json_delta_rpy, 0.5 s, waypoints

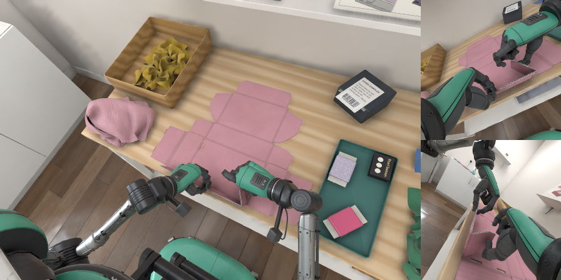R 435 -52 57, 3 50 -87, 6 86 50, 23, tips 16 20 106, 17 73 107, 6 44 73, -10 40 65, -22 39 58. L 383 28 59, 1 -24 -97, -100 1 -1, 0, tips 16 -43 122, 22 -55 124, 7 -56 124, -10 -43 56, -22 -42 51. Base. Camera 273 -211 776, 31 36 -88, 46 -87 -19

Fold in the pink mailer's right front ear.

{"right": {"position": {"x": -15.3, "y": 20.9, "z": 10.7}, "rotation": {"roll": -3.5, "pitch": 0.0, "yaw": 1.2}, "grip": 0.16, "thumb": {"thumb_x": 0.5, "thumb_y": 3.4, "thumb_z": 0.5}, "index": {"index_x": 0.0, "index_y": -3.9, "index_z": 0.0}, "middle": {"middle_x": 0.0, "middle_y": 0.0, "middle_z": -1.1}, "ring": {"ring_x": 0.1, "ring_y": 0.9, "ring_z": -1.9}, "little": {"little_x": 0.5, "little_y": 0.6, "little_z": -0.9}}, "left": {"position": {"x": -0.9, "y": 0.0, "z": -4.0}, "rotation": {"roll": 0.1, "pitch": 0.6, "yaw": 0.0}, "thumb": {"thumb_x": 3.8, "thumb_y": -31.6, "thumb_z": -18.8}, "index": {"index_x": -2.3, "index_y": 14.5, "index_z": -6.3}, "middle": {"middle_x": -2.4, "middle_y": 15.7, "middle_z": -8.7}, "ring": {"ring_x": -0.2, "ring_y": 0.0, "ring_z": 0.3}, "little": {"little_x": 0.3, "little_y": 0.0, "little_z": -0.1}}, "base": {"forward": 0.1, "left": 0.0, "turn_left": 0.0}}
